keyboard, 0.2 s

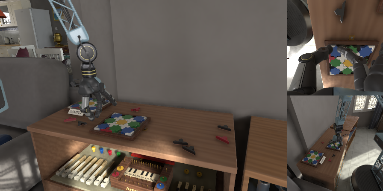R -234 346 814, 0 100 1, 41 -1 91, 12, tips 0 -19 176, 30 124 157, 0 16 178, -30 124 157. Base. Camera 422, -1 31 95, 100 4 0

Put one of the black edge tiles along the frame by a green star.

> a42 f2 w24 e2 x1
